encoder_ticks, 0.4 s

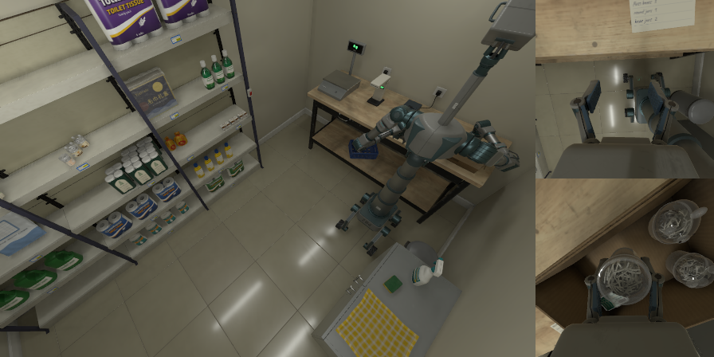R joints 53 31 -62 89 -136 91 -102, 554 -193 1006, 23 -12 -96, -49 -87 -1, 49. L joints -22 24 -15 141 6 -90 24, 287 213 971, 41 -3 -91, -8 -100 0, 76. Torso joints 555. Base. Camera -1302 -99 2365, 33 47 -82, 74 -66 -8
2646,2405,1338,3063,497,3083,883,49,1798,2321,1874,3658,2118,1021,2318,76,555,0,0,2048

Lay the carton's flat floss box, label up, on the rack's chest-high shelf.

2693,2442,1364,3141,553,3160,885,46,2019,2232,1810,3665,2128,770,2342,76,555,0,0,2048
